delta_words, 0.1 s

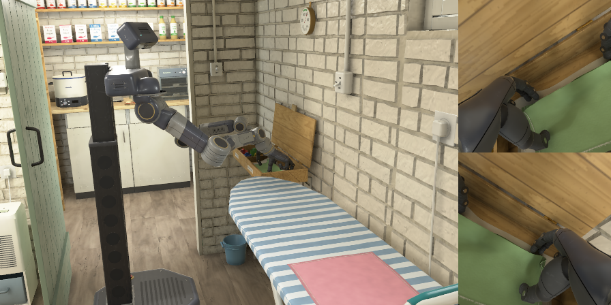R 216 634 1939, 3 99 15, 97 -6 22, 62, tips 16 7 123, 23 81 125, 6 88 123, -10 40 66, -21 39 60. L 174 634 2112, 9 99 -12, -97 6 -24, 61, tips 16 -8 122, 24 -80 125, 6 -88 124, -10 -40 66, -21 -39 59. Base. Camera 651, -1 26 96, 100 3 0

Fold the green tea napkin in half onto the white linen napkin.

R right 4 down 1 away 2 tipaway 0 close 1t500503501i500496500m500495501r500500500l500500500 L right 3 down 2 away 1 open 1t500499501i500504500m501504501r500500499l500500500 B500500500
